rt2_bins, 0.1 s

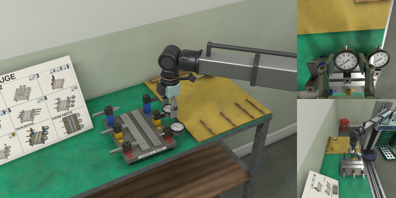R 583 -555 94, 0 0 -100, 2 100 0, 54. Base. Camera 1103 341 926, -35 -72 -60, -89 45 -3

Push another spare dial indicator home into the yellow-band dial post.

0 131 128 128 128 128 128 137 128 128 128
